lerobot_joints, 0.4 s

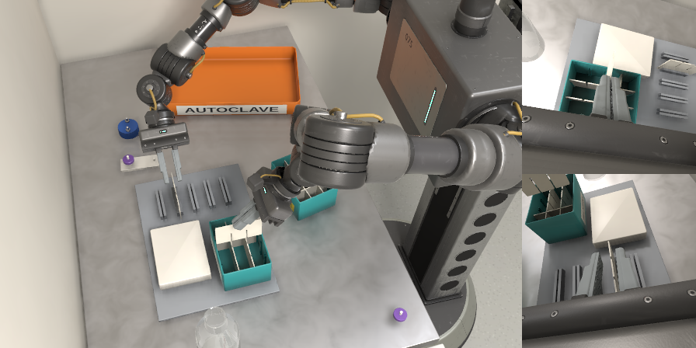R joints 90 21 -125 63 0 46 -103, 661 -60 103, -3 84 -54, 100 4 0, 19. L joints 115 9 -125 128 -70 -36 30, 541 136 159, 67 2 -74, 3 -100 0, 1. Torso joints 701. Camera 657 810 1174, -15 -61 -78, -97 23 0
{"right_j1.pos": 89.9, "right_j2.pos": 21.0, "right_j3.pos": -125.4, "right_j4.pos": 62.7, "right_j5.pos": 0.3, "right_j6.pos": 46.3, "right_j7.pos": -103.1, "right_grip.pos": 18, "left_j1.pos": 115.1, "left_j2.pos": 8.6, "left_j3.pos": -125.3, "left_j4.pos": 127.5, "left_j5.pos": -70.3, "left_j6.pos": -35.8, "left_j7.pos": 29.7, "left_grip.pos": 1, "t1.pos": 701.4}

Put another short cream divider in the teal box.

{"right_j1.pos": 88.9, "right_j2.pos": 20.4, "right_j3.pos": -125.6, "right_j4.pos": 61.6, "right_j5.pos": 0.6, "right_j6.pos": 46.5, "right_j7.pos": -103.7, "right_grip.pos": 18, "left_j1.pos": 114.2, "left_j2.pos": 8.0, "left_j3.pos": -125.8, "left_j4.pos": 127.2, "left_j5.pos": -70.6, "left_j6.pos": -36.6, "left_j7.pos": 30.5, "left_grip.pos": 0, "t1.pos": 701.4}
